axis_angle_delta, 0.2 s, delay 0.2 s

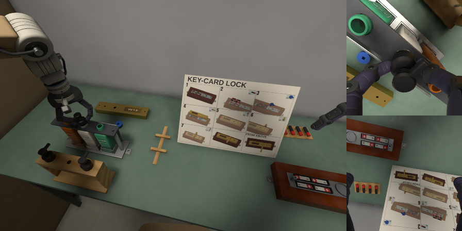R 310 -357 374, 0 0 -100, 0 100 0, 126, tips 0 -74 146, 0 74 147. L 450 362 178, -2 2 -100, -56 83 2, 26, tips 0 21 146, 0 -22 146. Base. Head 3 49. Camera 95 4 633, 66 3 -75, 5 -100 0

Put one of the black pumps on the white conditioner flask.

right position: 0.0 0.0 0.0
left position: 0.0 0.0 -0.4; rotation: -0.02 -0.04 -1.00 2.0; gripper: 1.1; thumb: 0.0 -2.2 -0.9; index: 0.0 3.3 -1.5
base: 0.0 0.0 0.0
